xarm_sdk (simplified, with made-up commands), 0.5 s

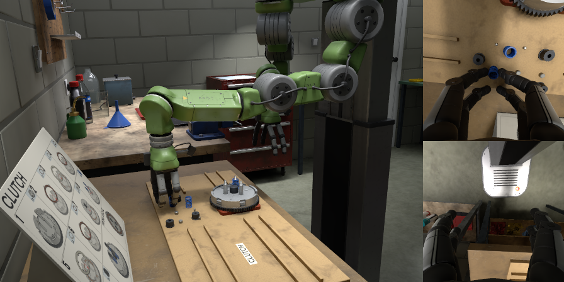R 150 -121 56, 0 0 -100, 0 100 0, 126, tips 18 -74 147, 18 74 147, -18 74 147, -18 -74 147. L 607 119 36, 0 0 -100, 0 100 0, 14, tips 18 14 147, 18 -16 147, -18 -12 146, -18 13 146. Base. Camera 819 993 430, -36 -90 -26, -92 38 -4
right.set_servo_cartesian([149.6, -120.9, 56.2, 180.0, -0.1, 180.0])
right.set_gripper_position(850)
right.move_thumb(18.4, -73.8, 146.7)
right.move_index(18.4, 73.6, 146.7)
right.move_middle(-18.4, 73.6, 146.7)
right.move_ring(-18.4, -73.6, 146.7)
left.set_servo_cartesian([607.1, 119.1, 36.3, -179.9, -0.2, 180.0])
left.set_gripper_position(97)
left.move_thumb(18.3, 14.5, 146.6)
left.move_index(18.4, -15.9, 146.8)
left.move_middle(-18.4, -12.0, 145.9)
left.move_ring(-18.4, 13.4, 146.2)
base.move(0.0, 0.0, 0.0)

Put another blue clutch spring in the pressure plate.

right.set_servo_cartesian([149.5, -120.9, 56.2, 180.0, 0.0, 180.0])
left.set_servo_cartesian([606.6, 119.4, 49.9, -179.9, -0.2, 180.0])
left.set_gripper_position(0)
left.move_thumb(18.3, 9.9, 145.0)
left.move_index(18.4, -10.6, 145.2)
left.move_middle(-18.4, -8.8, 145.2)
left.move_ring(-18.4, 10.2, 145.3)
base.move(-0.1, 0.0, 0.0)
